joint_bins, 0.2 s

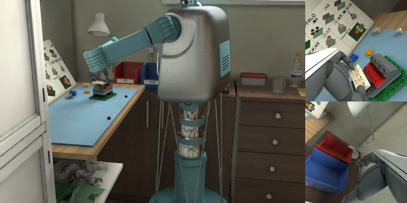R joints -9 59 65 131 81 -109 13, 300 -468 284, 0 0 -100, 100 0 0, 96, tips 15 -12 123, 21 106 124, 4 106 125. L joints 67 46 -78 128 32 -88 80, 446 157 91, 0 0 -100, -100 -3 0, 30, tips 16 -16 108, 16 -78 108, 6 -45 63. Torso joints 334. Base. Camera -590 1696 557, 41 -86 -29, -90 -43 0

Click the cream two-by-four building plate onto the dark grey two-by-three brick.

128 128 128 128 128 128 128 255 128 128 128 128 128 128 128 128 128 127 127 128 128 126 127 130 40 128 128 128 128 128 128 128 128 128 128 128 128 128
